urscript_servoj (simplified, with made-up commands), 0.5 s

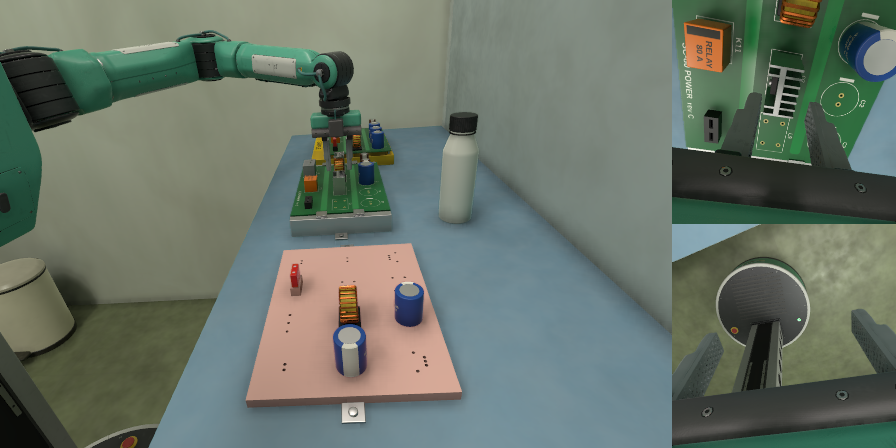R joints 111 52 -81 132 -63 100 -98, 380 -197 284, 0 0 -100, 0 -100 0, 110. L joints 101 71 -106 95 -87 84 123, 568 498 102, 0 0 -100, 98 17 0, 38. Torso joints 720. Base. Camera 730 -316 380, -19 86 -47, 98 18 -7
right: servoj([1.9381, 0.9158, -1.4177, 2.2953, -1.1033, 1.7438, -1.7036])
right: rq_move(0)
left: servoj([1.7694, 1.2387, -1.8535, 1.6502, -1.5162, 1.4675, 2.1445])
left: rq_move(167)
set_torso([0.720])
set_base([0.000, 0.000, 0.0000])

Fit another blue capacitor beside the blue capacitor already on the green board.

left: servoj([1.8361, 1.0496, -1.8283, 1.6340, -1.4438, 1.5315, 2.3088])
left: rq_move(130)
set_base([0.000, 0.000, -0.0002])
